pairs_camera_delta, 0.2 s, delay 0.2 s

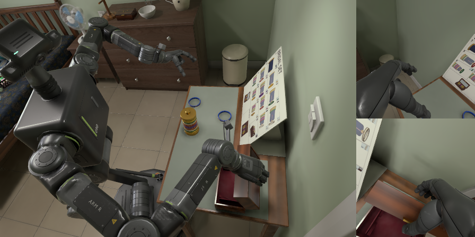R 241 186 792, 12 47 87, 97 13 -20, 81, tips 15 0 125, 21 95 125, 4 96 125, -12 97 122, -27 95 107. L 53 -264 1141, 73 62 29, -48 77 -42, 95, tips 15 8 124, 24 -101 126, 6 -102 125, -10 -40 66, -21 -39 60. Camera 915, -18 -62 -76

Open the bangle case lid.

R: position x=+33 y=+6 z=-5 rotation rx=+0.0 ry=+0.2 rz=-0.1 grip=+2 thumb thumb_x=+0 thumb_y=-1 thumb_z=+0 index index_x=+0 index_y=+0 index_z=+0 middle middle_x=+0 middle_y=+1 middle_z=+0 ring ring_x=+0 ring_y=+1 ring_z=+0 little little_x=-1 little_y=+2 little_z=-1 | L: position x=+0 y=+0 z=+0 grip=-1 thumb thumb_x=+0 thumb_y=+0 thumb_z=+0 index index_x=+0 index_y=+0 index_z=+0 middle middle_x=+0 middle_y=+0 middle_z=+0 ring ring_x=+0 ring_y=+0 ring_z=+0 little little_x=+0 little_y=+0 little_z=+0
